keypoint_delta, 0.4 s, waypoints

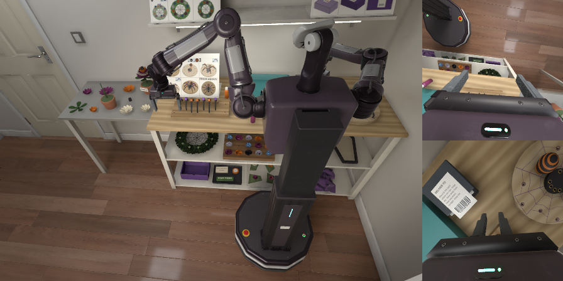R 617 901 1267, 22 96 20, 68 -1 -73, 26. L -266 713 880, 0 100 0, -100 0 7, 110. Base. Camera 1031, -5 74 67, 100 7 0

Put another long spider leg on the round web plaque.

R475493522499500499499500498 L500500500501500499501499499 B500500500
